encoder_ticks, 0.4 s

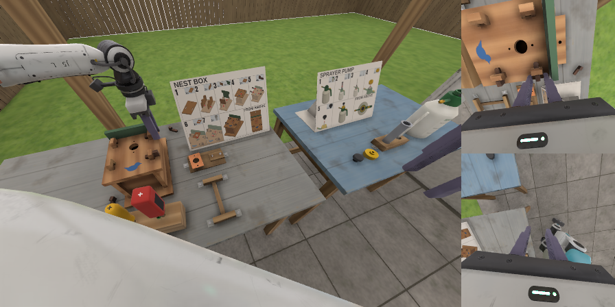R joints 131 59 -108 116 -63 98 127, 368 -264 327, 0 0 -100, -95 -32 0, 40. L joints 112 66 -122 93 -82 79 151, 463 418 155, 0 1 -100, 80 60 0, 30. Torso joints 381. Base. Head 17 52. Camera 142 22 564, 59 18 -78, 29 -96 0
3543,2722,822,3366,1328,3159,3490,40,3327,2798,664,3107,1117,2944,3763,30,381,0,0,2048,2243,2636

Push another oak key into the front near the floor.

3543,2722,822,3366,1328,3159,3490,40,3347,2801,676,3108,1125,2974,3762,38,381,0,0,2048,2242,2636
